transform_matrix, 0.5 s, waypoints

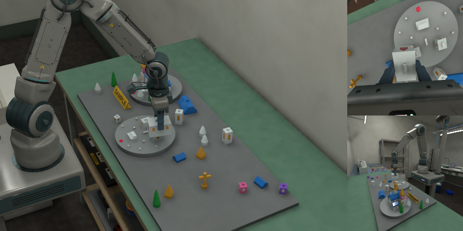R 474 -30 959, 0 0 -100, 23 97 0, 47. Base. Camera -89 -1307 2052, 35 71 -61, 90 -44 0
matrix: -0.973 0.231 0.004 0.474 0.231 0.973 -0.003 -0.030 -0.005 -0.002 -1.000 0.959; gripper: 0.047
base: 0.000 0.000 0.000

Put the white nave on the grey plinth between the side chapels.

matrix: -1.000 -0.012 0.009 0.458 -0.012 1.000 -0.002 0.049 -0.009 -0.002 -1.000 0.927; gripper: 0.036
